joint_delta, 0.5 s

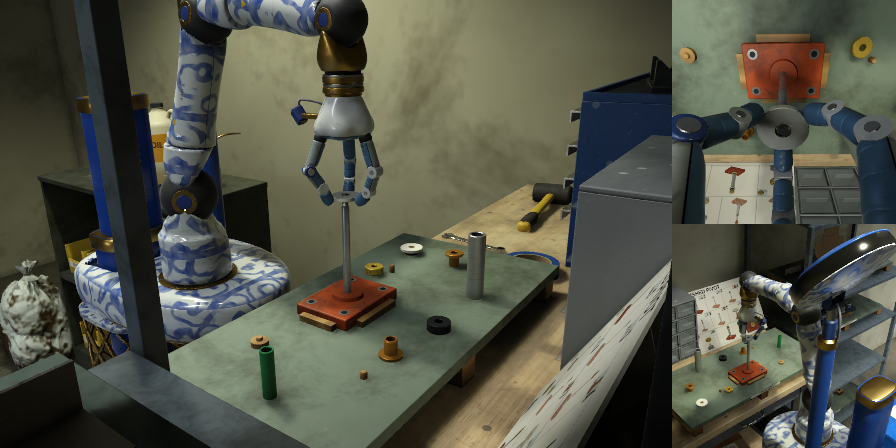R joints -41 8 -47 94 6 80 -66, 455 -7 247, 0 0 -100, 52 86 0, 38, tips 0 -28 146, 23 13 146, -24 13 146. Torso joints 528. Base. Camera 966 -675 477, -59 74 -31, 79 61 -3

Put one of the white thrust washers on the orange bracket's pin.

R503504504529503467497485t500512495i485492494m513491494
